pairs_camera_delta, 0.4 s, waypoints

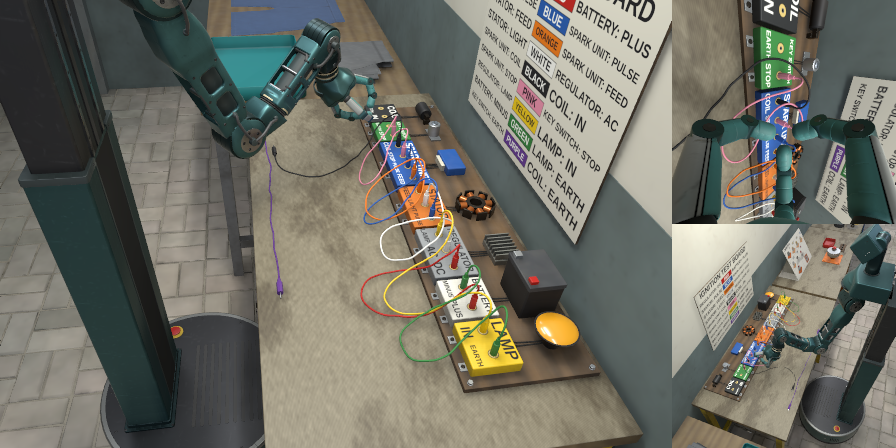R 80 -269 1285, 70 45 56, 70 -26 -66, 22, tips 0 -19 136, 17 10 137, -17 10 136. Base. Camera 755, 3 -76 -65

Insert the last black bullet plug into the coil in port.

position x=-56 y=-7 z=-14 rotation rx=+16.2 ry=-0.1 rz=+19.5 grip=+1 thumb thumb_x=+0 thumb_y=+0 thumb_z=+0 index index_x=+0 index_y=+0 index_z=+0 middle middle_x=-1 middle_y=+0 middle_z=+0 | base forward=+0 left=+0 turn_left=+0.0
